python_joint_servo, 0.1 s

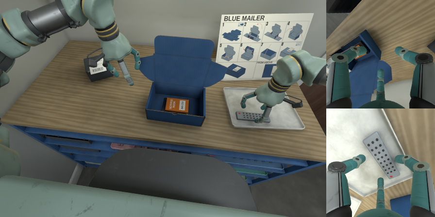R joints 86 54 -102 96 -121 90 75, 501 -337 900, 0 0 -100, -51 86 0, 76, tips 0 -47 147, 39 23 147, -39 22 146. L joints 88 44 -76 106 -125 115 112, 491 189 1057, 5 -14 -99, 5 99 -14, 74, tips 0 46 146, 39 -23 146, -39 -22 146. Torso joints 406. Base. Head 7 55. Camera 98 9 1430, 57 7 -82, 13 -99 0
right.servo_j([1.506, 0.942, -1.773, 1.671, -2.107, 1.577, 1.317])
right.gripper.move(0.076)
right.move_thumb(0.000, -0.047, 0.147)
right.move_index(0.039, 0.023, 0.147)
right.move_middle(-0.039, 0.022, 0.146)
left.servo_j([1.544, 0.769, -1.326, 1.858, -2.176, 2.015, 1.953])
left.gripper.move(0.074)
left.move_thumb(0.000, 0.046, 0.146)
left.move_index(0.039, -0.023, 0.146)
left.move_middle(-0.039, -0.022, 0.146)
torso.move(0.406)
base.move(0.000, 0.000, 0.000)
head.move(0.128, 0.959)

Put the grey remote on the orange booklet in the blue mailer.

right.servo_j([1.465, 0.933, -1.771, 1.656, -2.117, 1.538, 1.331])
right.gripper.move(0.075)
right.move_thumb(0.000, -0.045, 0.147)
right.move_index(0.040, 0.023, 0.146)
right.move_middle(-0.040, 0.023, 0.146)
left.move_index(0.038, -0.023, 0.146)
head.move(0.130, 0.958)
